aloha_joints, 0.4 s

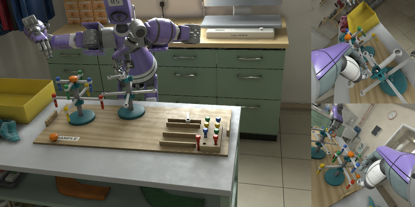R joints 150 111 -78 123 122 -72 -15, 348 -351 304, 31 21 -93, 76 53 37, 22, tips 15 29 124, 24 66 126, 6 65 126, -10 40 66. L joints 137 41 -83 99 121 -76 -32, 465 57 256, 6 6 -100, 4 100 7, 6, tips 15 -35 125, 23 -57 125, 6 -55 125, -10 -43 56. Torso joints 382. Base. Camera 2021 410 934, -87 -12 -48, -9 99 -9
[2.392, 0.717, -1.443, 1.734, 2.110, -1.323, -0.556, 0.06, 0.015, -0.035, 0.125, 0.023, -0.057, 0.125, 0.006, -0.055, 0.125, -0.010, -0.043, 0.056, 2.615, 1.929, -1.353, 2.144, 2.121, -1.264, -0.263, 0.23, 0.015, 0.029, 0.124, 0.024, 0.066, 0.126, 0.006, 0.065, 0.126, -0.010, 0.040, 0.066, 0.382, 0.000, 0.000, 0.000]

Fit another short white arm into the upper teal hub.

[2.341, 0.736, -1.445, 1.709, 2.152, -1.304, -0.601, 0.01, 0.015, -0.059, 0.116, 0.021, -0.046, 0.121, 0.005, -0.041, 0.117, -0.010, -0.043, 0.056, 2.613, 1.932, -1.358, 2.145, 2.120, -1.261, -0.267, 0.23, 0.015, 0.029, 0.124, 0.024, 0.066, 0.126, 0.007, 0.065, 0.125, -0.010, 0.040, 0.065, 0.383, 0.000, 0.000, 0.000]
